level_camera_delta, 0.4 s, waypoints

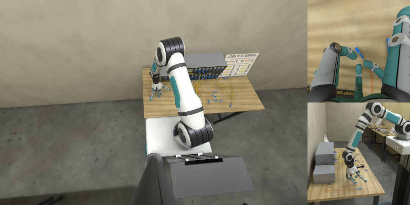R 51 902 508, 17 95 -26, -51 31 80, 24, tips 0 -20 133, 112 -37 130, 12 16 133, -11 16 133, -111 -36 131. Base. Camera 950, 0 91 41, 100 0 0

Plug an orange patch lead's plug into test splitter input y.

R504544500500500500499t500500500i501500498m500500500r500500500l498499498 B500500500
